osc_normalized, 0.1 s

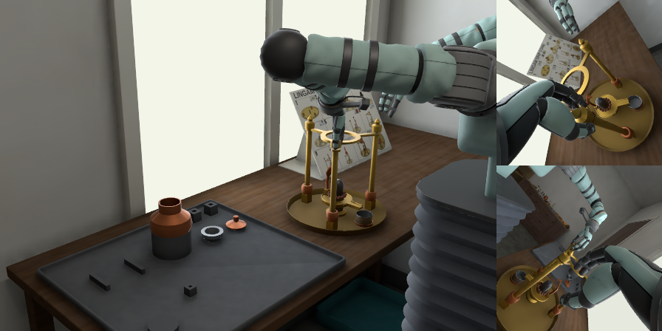R 422 -193 267, 2 47 -88, -9 88 46, 44, tips 12 11 105, 20 68 106, 6 67 105. L 393 91 248, -1 1 -100, -52 85 1, 27, tips 12 -20 104, 21 -59 105, 5 -60 105. Base. Camera -377 1194 698, 65 -67 -36, -72 -70 0

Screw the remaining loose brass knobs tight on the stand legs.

[-0.006, 0.033, 0.018, -0.051, -0.012, 0.097, -0.09, 0.000, 0.000, 0.000, 0.000, 0.000, 0.000, 0.000, 0.000, 0.000, 0.003, -0.003, 0.004, 0.002, -0.008, 0.287, 0.23, 0.000, 0.000, 0.000, 0.000, 0.000, 0.000, 0.000, 0.000, 0.000, 0.000, 0.000, 0.000]
